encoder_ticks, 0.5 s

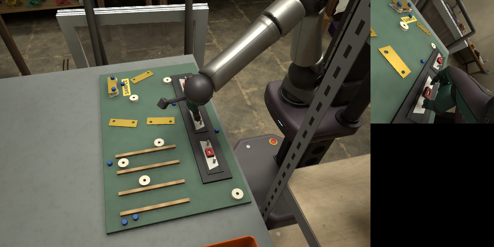R joints -23 27 -5 93 -29 84 113, 470 38 56, -21 0 -98, 1 -100 0, 26, tips 16 19 125, 15 75 126, 7 44 67, -10 41 58, -22 40 52. Torso joints 508. Base. Camera 655 669 737, -15 -65 -75, -97 23 1
1784,2351,1986,3107,1713,3006,3331,26,16,19,125,15,75,126,7,44,67,-10,41,58,-22,40,52,508,0,0,2048

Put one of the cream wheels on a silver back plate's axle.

1860,2350,1971,3067,1635,2868,3149,27,15,18,125,15,76,126,6,43,74,-10,41,64,-22,39,59,508,0,0,2048
